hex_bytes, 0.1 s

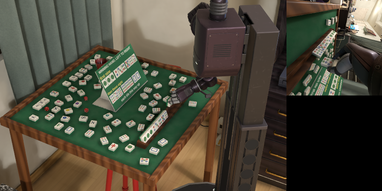R 129 1260 1780, -71 57 41, -51 -2 -86, 14, tips 13 19 104, 13 54 105, 6 38 52, -8 35 47, -18 35 43. Base. Camera 1367, 0 57 82, 100 0 0

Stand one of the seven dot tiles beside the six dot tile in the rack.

8557FD8257E38037E9FEC800800800800800800800800800800800800800800800800800800
